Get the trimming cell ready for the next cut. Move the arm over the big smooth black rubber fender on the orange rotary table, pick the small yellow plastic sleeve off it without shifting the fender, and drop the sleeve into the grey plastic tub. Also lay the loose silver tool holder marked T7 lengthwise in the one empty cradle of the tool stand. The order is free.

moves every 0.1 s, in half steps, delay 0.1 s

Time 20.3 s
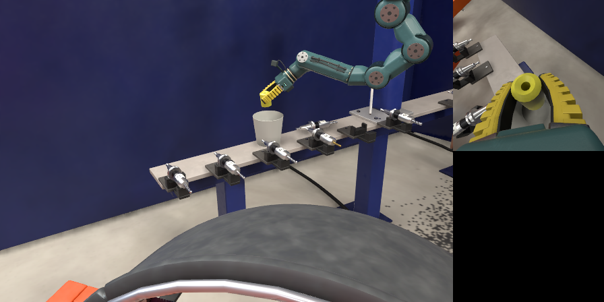C525 R536643676422563499497498600041e641610629

R520520491
hold
hold
hold
R482510497
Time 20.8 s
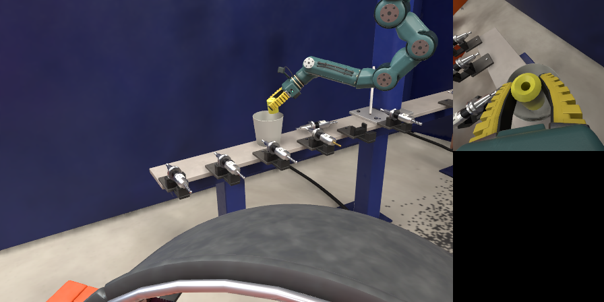C525 R540647675422563498497500600041e643610628

R469522494
R468538496
R482554497
R492552499
R498540500500500502513
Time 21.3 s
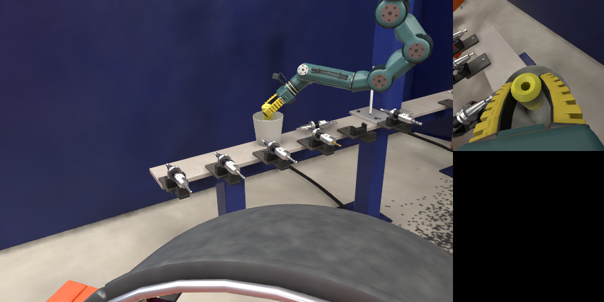C525 R533657674423563497497500600041e638612630

R500520500
hold
R500500500
hold
hold
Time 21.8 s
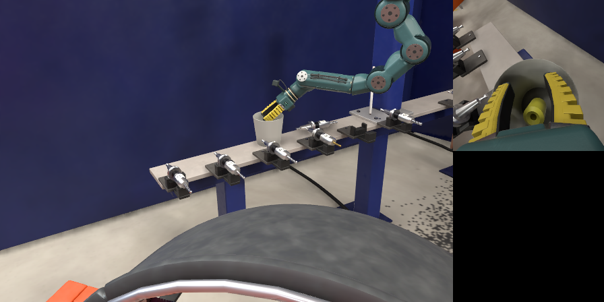C525 R533661674422563497497500600055e638613630

hold
hold
R506474501
R512448500
R526430505
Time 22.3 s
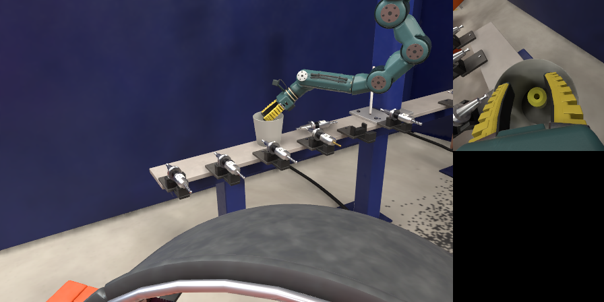C525 R534656674422562498497500600055e640612629

R540426513500496498500
R561450525500492498500
R577486536500486498511
R586514540499484496500
R588526544499484496500
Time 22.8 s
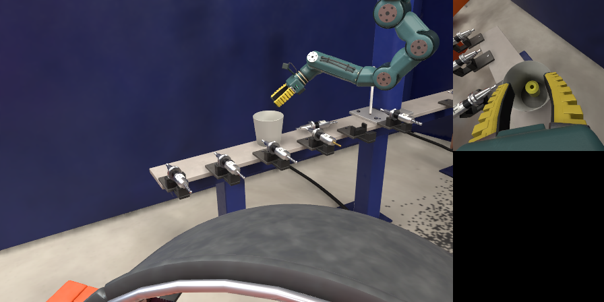C525 R552645681424564491489500599064e644610627

R588532544501484496500
R588532544501484496500
R590532544500484498500
R590532544500484498500
R590532544501484496500
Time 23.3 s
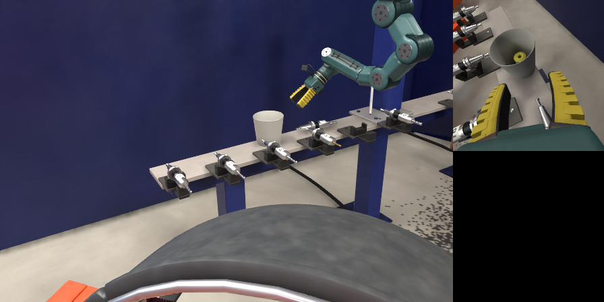C525 R574653692426565482476500597066e641611631

R588534544501484496500
R586532544501484496500
R584530541501486496500
R573526535501488496500
R556520526501490496500
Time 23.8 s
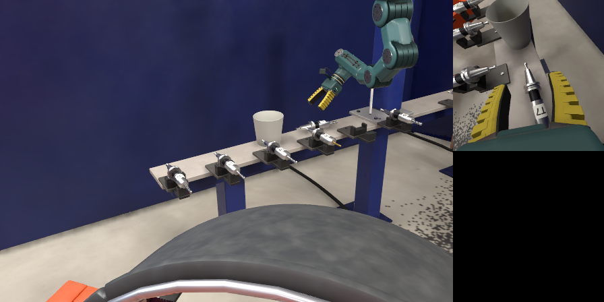C525 R597661703431567473463499593066e640612644

R530512515
R509504506
hold
hold
R495522495497498504500
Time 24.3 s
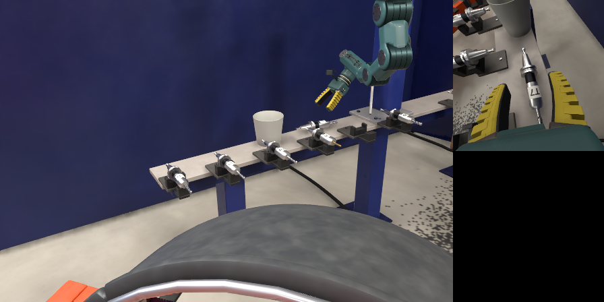C525 R603663705433568471460500592066e640612647

R488548490497498508500
R484566489497498508500
R484574489497498508500
R485568491497498506500
R491556492499500504500
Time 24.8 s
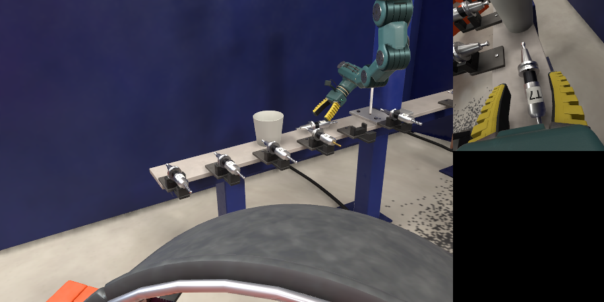C525 R599678703429562467458500591066e639616652

R495540495
R498528498
R498514502
hold
hold
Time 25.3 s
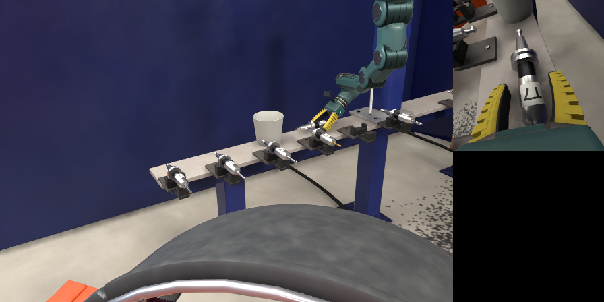C525 R598687702428561467458500591066e639617653

R502500500500500500460
R500500500500500500460
R500500500500500500460
R500500500500500500460
R500500500500500500461
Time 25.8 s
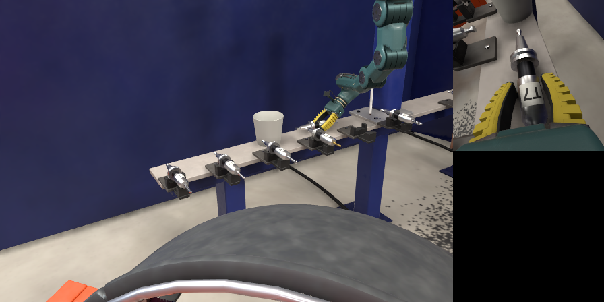C525 R598686702429562467458500591034e639617653

hold
hold
hold
R498480498
R498454498
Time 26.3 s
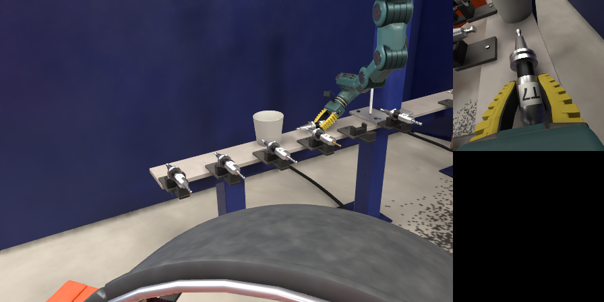C525 R598685702429562467458500591031e639617652

R500428502
R501416504
R501420504
R500436500
R498464500
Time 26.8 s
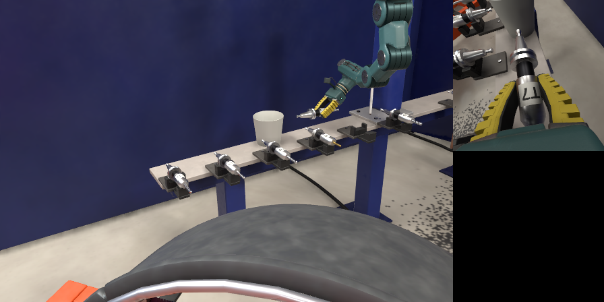C525 R599667702429562467458500591031e640613647

hold
R500498502
hold
hold
hold
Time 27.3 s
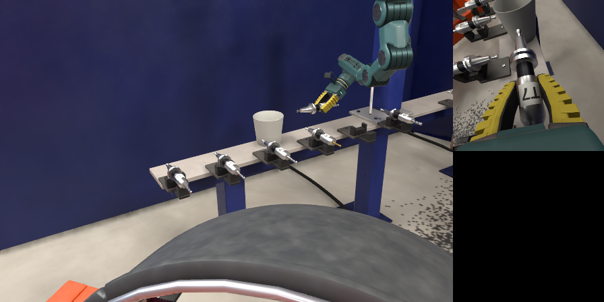C525 R598665702429562467458500591031e640613647

R509496494500510500500
R519494485500520500500
R527494476500528500500
R531492475500534500500
R533492473500536500500
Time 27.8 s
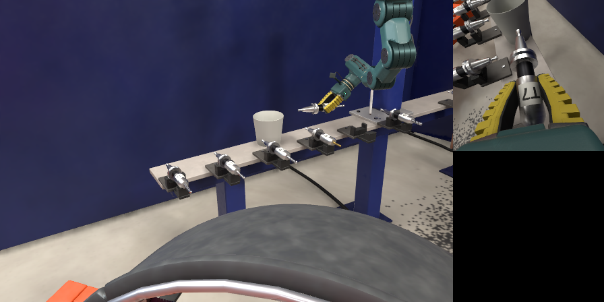C525 R604663698424563483478500597031e642613633

R533494473498536500500
R533494473498536500500
R533494475500536498500
R534496471500536498500
R533496473500536500500
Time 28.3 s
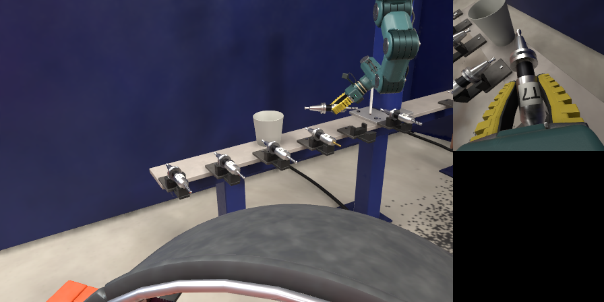C525 R613662690424564510513500599031e641609612

R535496474500536500500
R535498474498536500500
R533500473498536498500
R533500473500536498500
R536500472500536500500
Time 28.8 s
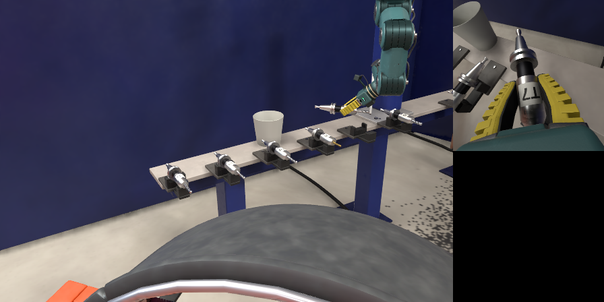C525 R623662682433565535547500588031e633607593

R535502474498536500500
R535504474498536500500
R535506474500538498500
R533508473500538498500
R535514474498536500500
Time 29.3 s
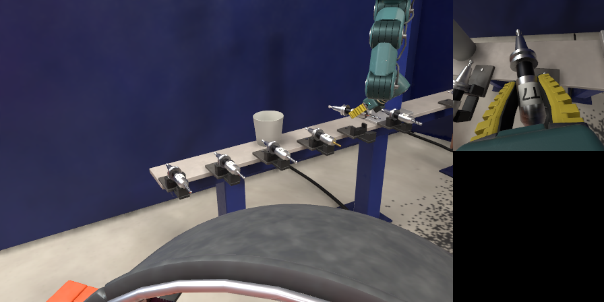C525 R633664674451566556575500566031e619604583

R533528475498532500500
R528540479498528500500
R519544487500518500500
R509540496500508498500
R502530498
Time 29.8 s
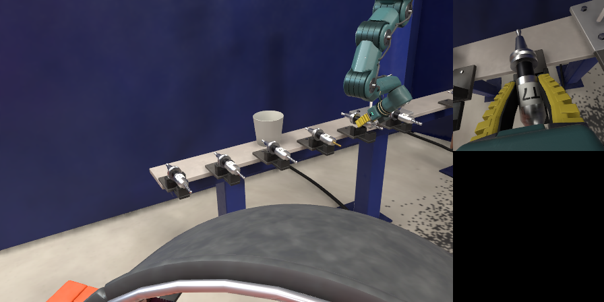C525 R639674670464567565588500548031e606604588

R500516498
R498506500
Re493518495
hold
hold
R501488492
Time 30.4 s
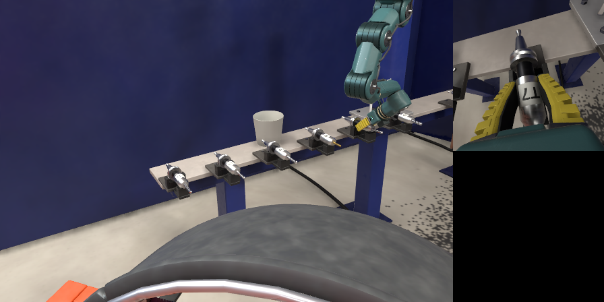C525 R639676670464567565588500548031e607604588

R506476487500504500500
R513484482500508500500
R518500479500508500500
R512510488
R505512497
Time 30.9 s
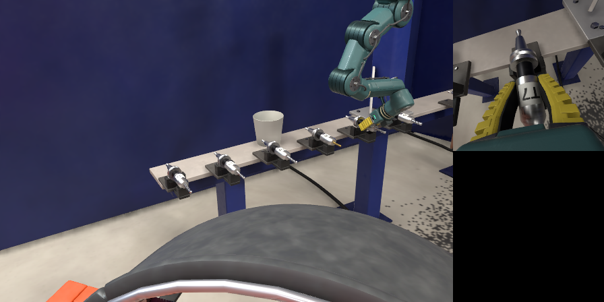C525 R642675665468568566590500544031e596604601

Re493520503
R500500500502500500500
Re489516502
Re491514496
hold
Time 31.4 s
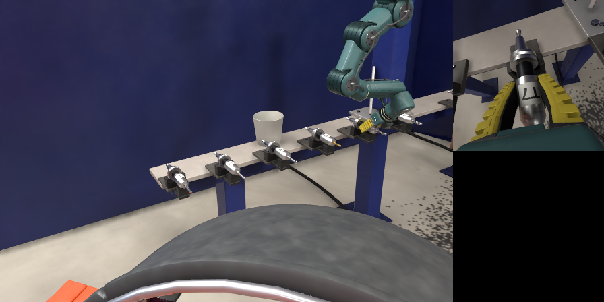C525 R642676665467568566590500544031e596605602

hold
R500500502500500500533
hold
hold
hold
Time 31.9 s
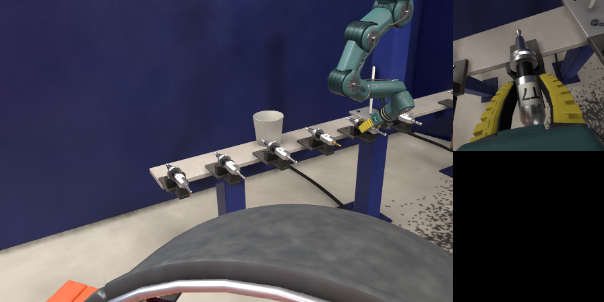C525 R642676665468568566590500544057e596605602

hold
hold
R500498500
R500480498
R503460494
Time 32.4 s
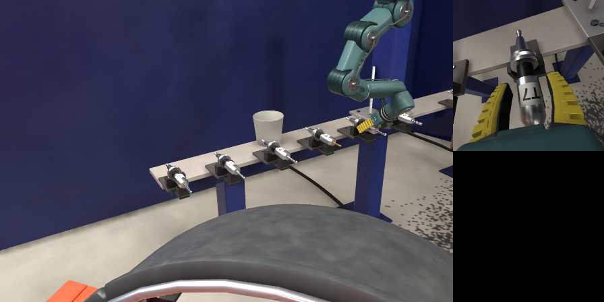C525 R642674665468568566590500544061e596604602

R504444489
R509434483500500500519
R510430479
R512432478
R510442477
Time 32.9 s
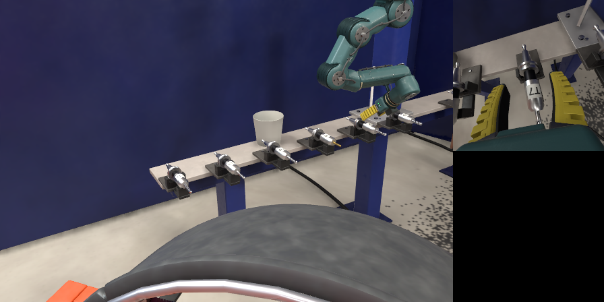C525 R644657660469568566590499543080e588602617

R507456483
R504476491
Re504520513
hold
R502500500
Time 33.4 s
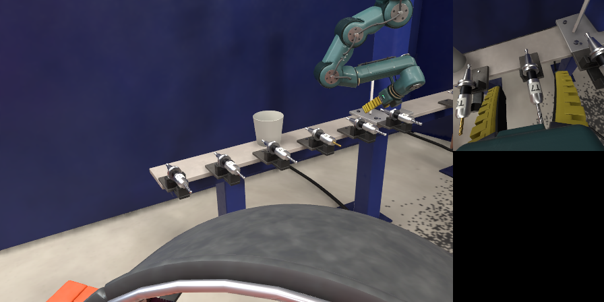C525 R645651658468568566590500544080e588603624

hold
hold
hold
hold
hold
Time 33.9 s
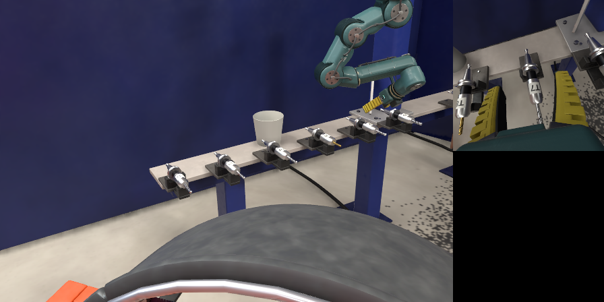C525 R645651658468568566590500544080e589604624

hold
hold
hold
hold
hold
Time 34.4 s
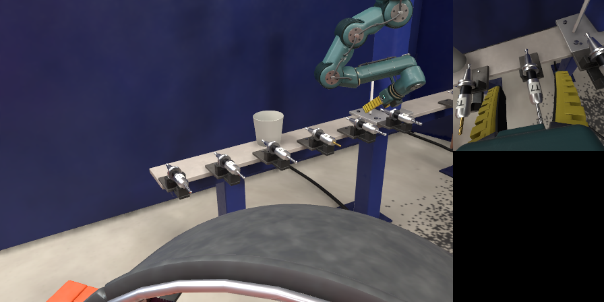C525 R645651658468568566590500544080e589604624

done
